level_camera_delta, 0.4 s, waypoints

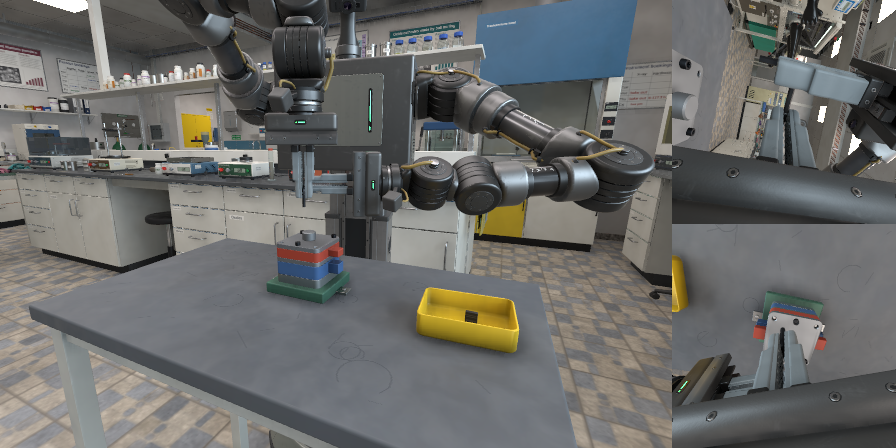R -53 73 559, 0 100 0, -100 0 2, 4. L -43 68 604, -100 0 2, 0 -100 0, 4. Camera 267, 0 23 97, 100 0 0

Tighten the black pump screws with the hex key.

R500500500500500500496 L500500500500500500518
